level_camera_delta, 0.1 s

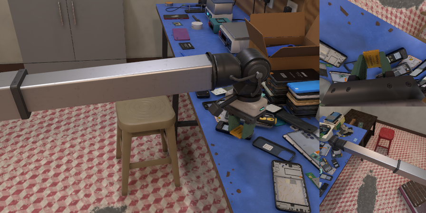R 218 513 686, 0 100 0, -66 0 75, 33. Camera 583, 0 54 84, 100 0 0

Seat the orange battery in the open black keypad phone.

R498495521500535500493
